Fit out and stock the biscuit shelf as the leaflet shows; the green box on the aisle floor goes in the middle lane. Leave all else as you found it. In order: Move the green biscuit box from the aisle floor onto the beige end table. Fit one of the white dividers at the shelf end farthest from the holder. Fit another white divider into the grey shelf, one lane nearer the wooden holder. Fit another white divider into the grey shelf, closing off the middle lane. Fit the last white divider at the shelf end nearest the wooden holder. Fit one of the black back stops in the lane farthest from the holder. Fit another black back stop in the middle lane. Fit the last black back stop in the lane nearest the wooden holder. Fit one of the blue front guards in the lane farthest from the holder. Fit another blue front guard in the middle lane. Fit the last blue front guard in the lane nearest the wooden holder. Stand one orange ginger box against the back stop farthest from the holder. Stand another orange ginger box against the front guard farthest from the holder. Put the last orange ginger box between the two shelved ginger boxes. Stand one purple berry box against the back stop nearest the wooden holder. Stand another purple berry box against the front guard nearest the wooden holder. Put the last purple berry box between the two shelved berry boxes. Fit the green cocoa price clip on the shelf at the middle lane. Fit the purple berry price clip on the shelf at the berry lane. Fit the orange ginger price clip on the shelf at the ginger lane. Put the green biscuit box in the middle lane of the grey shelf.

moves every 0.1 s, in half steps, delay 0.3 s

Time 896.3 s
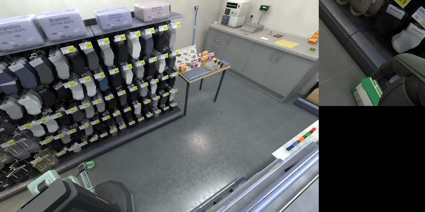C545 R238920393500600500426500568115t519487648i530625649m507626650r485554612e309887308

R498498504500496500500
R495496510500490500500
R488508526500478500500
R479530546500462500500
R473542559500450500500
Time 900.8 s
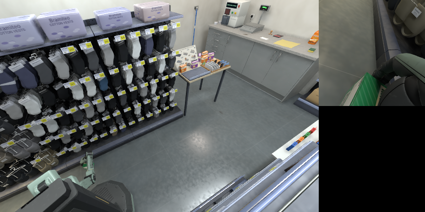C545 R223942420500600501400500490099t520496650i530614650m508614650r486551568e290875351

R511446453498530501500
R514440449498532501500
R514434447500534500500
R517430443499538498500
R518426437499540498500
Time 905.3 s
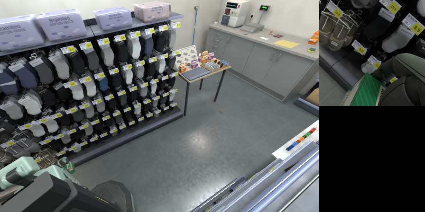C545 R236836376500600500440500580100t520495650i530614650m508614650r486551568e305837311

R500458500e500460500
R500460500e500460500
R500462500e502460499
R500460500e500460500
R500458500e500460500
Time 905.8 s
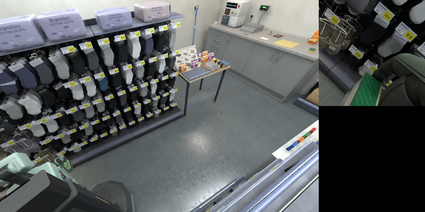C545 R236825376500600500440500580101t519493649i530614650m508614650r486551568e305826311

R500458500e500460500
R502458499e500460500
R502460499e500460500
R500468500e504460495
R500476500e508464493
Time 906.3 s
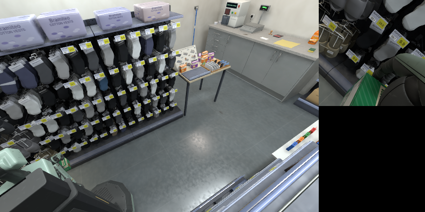C545 R236814376500600500440500580101t519493649i530614650m508614650r486551568e305814311

R500482500e504476495
Re500490500
hold
hold
R500496500
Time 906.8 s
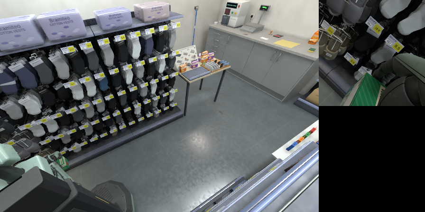C545 R236806375500600500440500580101t519493649i530614650m508614650r486551568e306805310

hold
hold
R500496500
R500490500e498492501
R500484500e500484500
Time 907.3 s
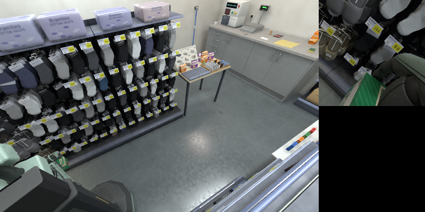C545 R236806376500600500440500580101t519493649i530614650m508614650r486551568e306805310

R500476500e500476500
R500470500e500470500
R500462500t502510502e500462500
R500456500e498458501
R500450500e496458505
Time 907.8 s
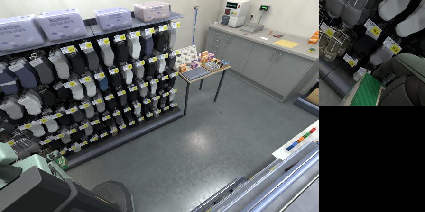C545 R236802376500600500440500580101t519493649i530614650m508614650r486551568e306802310

R500446500e492458507
R500452500t499510502e497458502
R500458500e498458501
R502458499e500460500
R502458499e498460501
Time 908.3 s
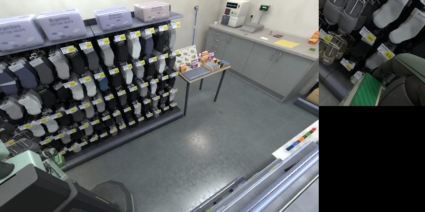C545 R236789376500600501440500580100t521494649i530613650m508614650r486551568e305791311

R500460500e500460500
R500460500e498460501
R499460498e498460501
R499460498e500460500
R500460500e502460499
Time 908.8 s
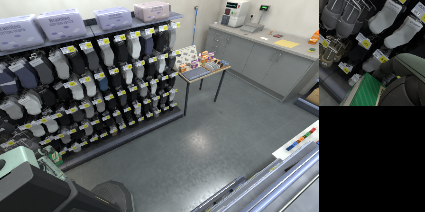C545 R236778376500600500440500580101t520494649i530613650m508614650r486551568e305779311

R500458500e498460501
R500458500e498460501
R500460500e500460500
R500462500e502460499
R500462500e502460499
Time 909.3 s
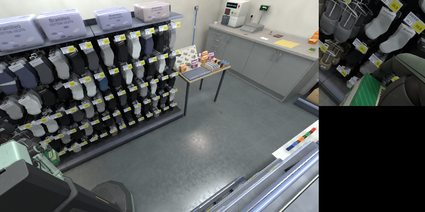C545 R236766375500600500440500580101t520494649i530613650m508614650r486551568e305768311

R500458500e498460501
R500458500e498460501
R500456500e498460501
R500460500e500460500
R500460500e500460500
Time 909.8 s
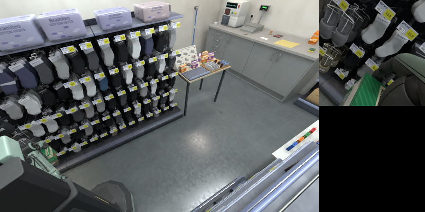C545 R236756375500600500440500580101t520494649i530613650m508614650r486551568e305757311

R500462500e502460499
R500458500e498460501
R502460499e500460500
R500460500e500460500
R500460500e500460500
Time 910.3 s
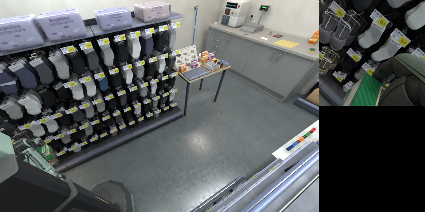C545 R236745375500600500440500580101t520494649i530613650m508614650r486551568e305746311

R500460500e500460500
R500460500t499510502m500495500e500460500
R500458500e500460500
R500460500e500460500
R500464500e503460498
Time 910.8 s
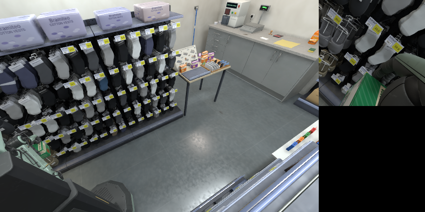C545 R236734375500600500440500580101t520494649i530613650m508614650r486551568e305735311

R502470499e508460493
R502478499e506472494
R500486500e502486499
hold
hold
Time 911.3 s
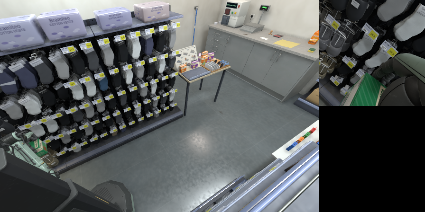C545 R236724375500600500440500580101t519493649i530613650m508614650r486551568e306724310

hold
hold
B500500498
B500500494
B500500487
B500500480
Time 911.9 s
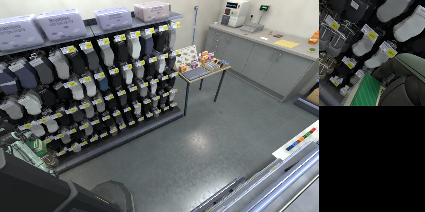C545 R236723375500600500440500580101t519493649i530613650m508614650r486551568e306722310

B500500474
R501498502 B501500468
B501500462
B500500456
B500500451
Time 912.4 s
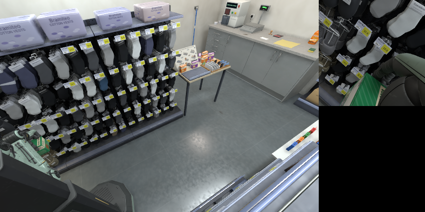C545 R241723380500600500445500583101t519493649i530613650m508614650r486551568e307722311

R502498499 B501500447
R503498501 B501500443
B501500440
B500500436
B500500434
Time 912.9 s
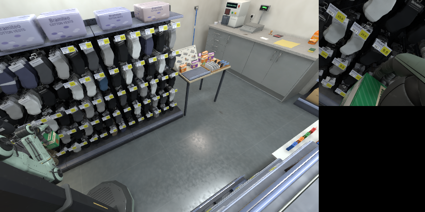C545 R257723394500600500460500592101t519493649i530613650m508614650r486551568e310722314

B501500433
B501500432
R500500500 B501500432
B501500432
B501500434
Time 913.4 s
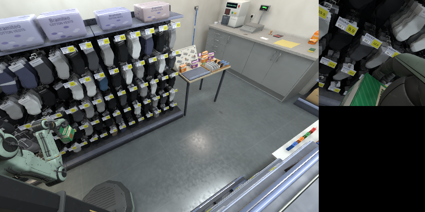C545 R284723407500600500483500599101t519493649i530613650m508614650r486551568e316722317

B500500435
B500500437
Rt501510502m499495500 B501500440
B501500445
B501500449
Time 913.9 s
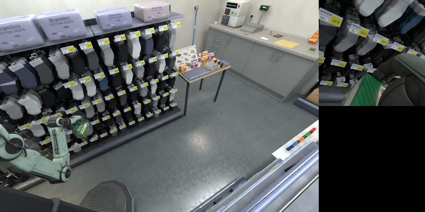C545 R314723414500600500509500600101t519493649i530613650m508614650r486551568e322722319

B500500453
B500500458
R497498499 B500500464
B501500470
B501500476
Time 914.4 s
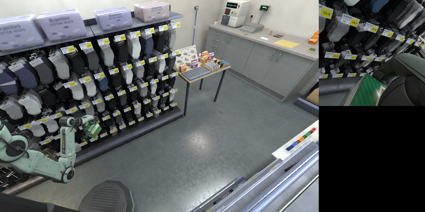C545 R339723414500600500529500596100t520494649i530613650m507614650r486551568e327722319

B500500483
B500500490
R499498498 B500500495
B504500495
B510500490
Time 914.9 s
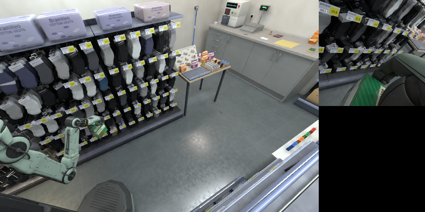C545 R352723412500600500540500592100t520494649i530613650m507614650r486551568e330722319

B517500483
B524499475
B530499467
Rt499510502i500492501 B536499462
R503500501 B542498456
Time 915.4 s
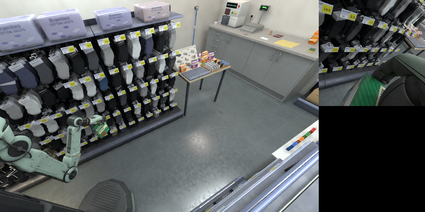C545 R357723414501600500543499590100t520494649i530613650m507614650r486551568e332722323

B548498450
B552498446
B555497442
B558497437
B561496437
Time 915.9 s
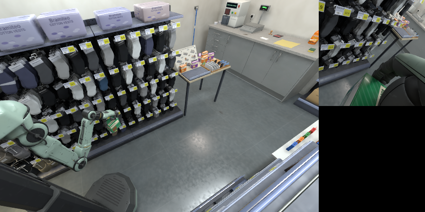C545 R382723428501600500556499583101t519493649i530613650m507614650r486551568e342722341

B563496435
B563496434
B563496435
B562496435
R501498497 B561496437
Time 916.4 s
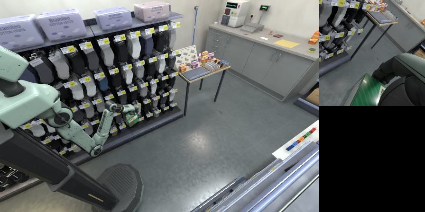C545 R423723441500600500575500567101t519493649i530613650m507614650r486551568e364722366

B559496439
B555497443
B551497448
B547497452
B542498457
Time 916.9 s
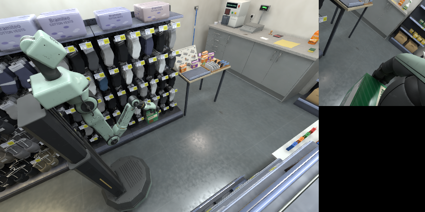C545 R469723444500600500589500546101t519493649i530613650m507614650r486551568e392722386

B536498464
R497498499 B530498469
B523499476
B516499484
R497498502 B510499490
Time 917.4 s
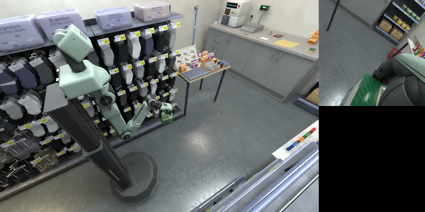C545 R501724439500600500596500529101t519493649i530613650m507614650r486551568e416722396

hold
B502499498
B504499498
R499498498 B507499498
B510499499
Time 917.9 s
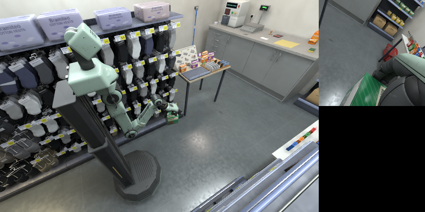C545 R511724437500600500597500524101t519493649i530613650m507614650r486551568e424722398

B513499500
B516499502
B519499503
B521499504
Rt501510502m501495500 B524499505
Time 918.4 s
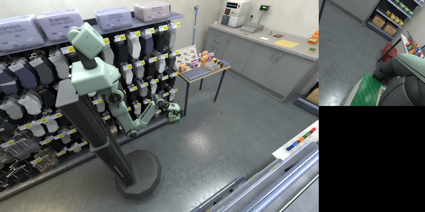C545 R515723437500600500597500523101t519493649i530613650m507614650r486551568e428722399

B527500506
B529500507
B531500506
B534500506
B537500507
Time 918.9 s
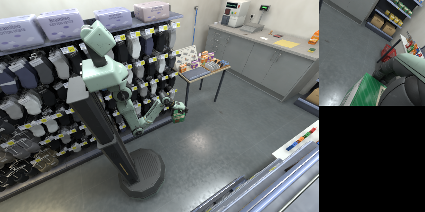C545 R527723442500600500597500523100t519494649i531613650m508614650r486551568e439722404

B539501507
B541501506
B544501504
B546501503
B548501503
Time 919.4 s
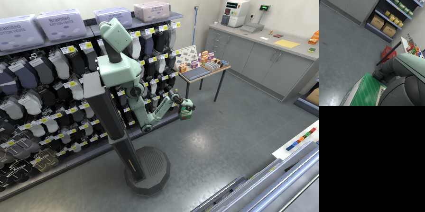C545 R545723450500600500597500523100t519494649i531613650m508614650r486551568e457722412

B549501502
B552501501
B554501501
B555501500
B556501499
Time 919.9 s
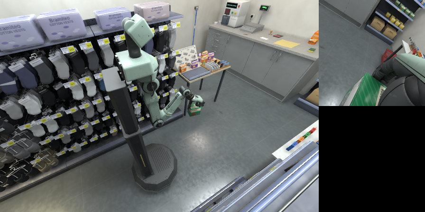C545 R568723460500600500597500523100t519494649i531613650m508614650r486551568e480722422

B558501498
B560501498
B561501497
B563500497
B564500497
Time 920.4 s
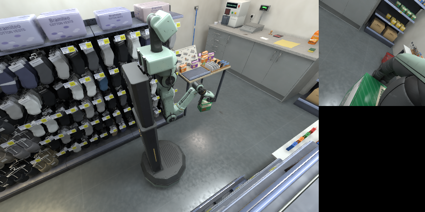C545 R596723473500600500597500524100t519494649i531613650m508614650r486551568e508722435

B565500499
B565500499
Rt502510502 B566500499
B566500499
B567500499
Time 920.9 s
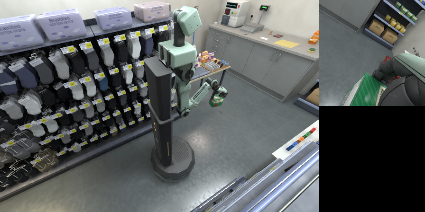C545 R628723487500600500597500523100t519494649i531613650m508614650r486551568e540722449

B568500499
B568500500
B568500500
B568500499
B569500499
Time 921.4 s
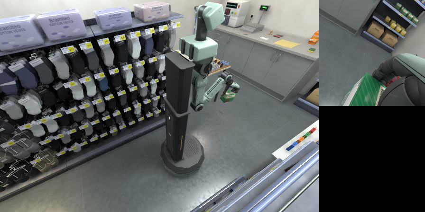C545 R662723501500600500597500523100t521494649i531613650m508613650r486551568e574722464

Rt499510502 B569500499
B568500499
B567500499
B567500500
B566500500
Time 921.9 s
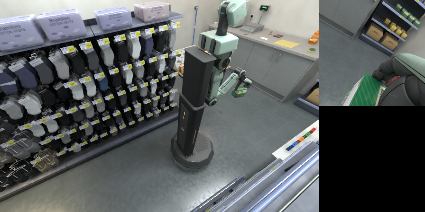C545 R696723516500600500597500523100t521494649i531613650m508613650r486551568e609722479

B566500499
B565500499
B564500499
B562500499
B562500499
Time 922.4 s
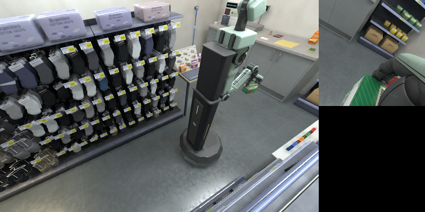C545 R730723531500600500597500522100t520493649i531613650m508613650r486551568e642722493

B560500500
B559500500
B557500500
B556500499
B554500499
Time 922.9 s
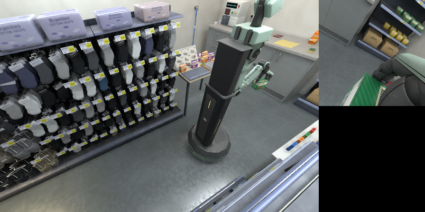C545 R762723544500600500598500522100t520493649i531613650m508613650r486551568e674722507

B552500499
B551500500
B549500500
B546500500
B544500499
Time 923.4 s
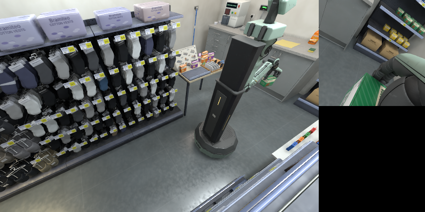C545 R790723556500600500598500522100t520493649i531613650m508613650r486551568e702722519

B542500499
B540500500
B537500500
B535500500
B533500499
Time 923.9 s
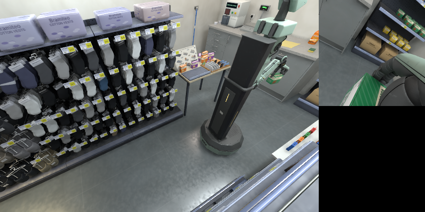C545 R814723566500600500598500522100t520493649i531613650m508613650r486551568e725722529

B530500500
B528500500
B525500500
B522500499
B519500500
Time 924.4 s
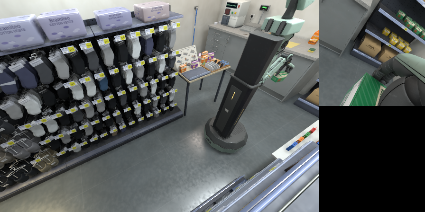C545 R831723573500600500598500522100t520493649i531613650m508613650r486551568e743722536

B517500500
B514500500
B511500500
B509500500
B506500500
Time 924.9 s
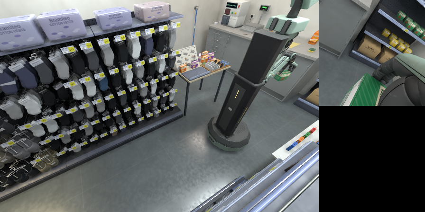C545 R842723577500600500598500522100t520493649i531613650m508613650r486551568e754722541

hold
hold
hold
hold
hold
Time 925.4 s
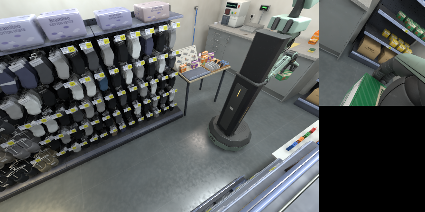C545 R846723579500600500598500522100t520493649i531613650m508613650r486551568e757722542

hold
B500500501
B501500505
B502500510
B504500515
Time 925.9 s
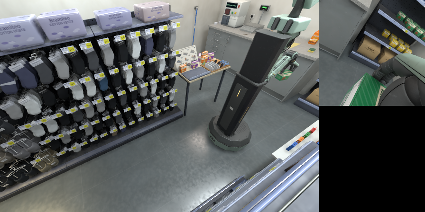C545 R846723579500600500598500522100t520493649i531613650m508613650r486551568e757722542

B505500520
B506500525
B506500530
R498498501 B508500534
B509500538
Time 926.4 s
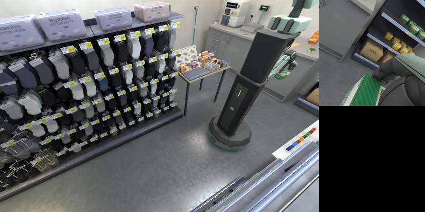C545 R845723584500600500597500526100t520493649i531613650m508613650r486551568e758722544

B510500542
R501500502 B510500546
B511501550
B512501553
B513501556
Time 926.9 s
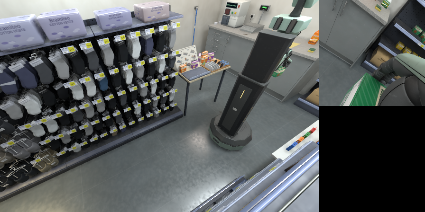C545 R841723601500600500592500539100t520493649i531613650m508613650r486551568e760722549

B513501558
B514501561
B515501563
B515501565
R498500501 B515501567
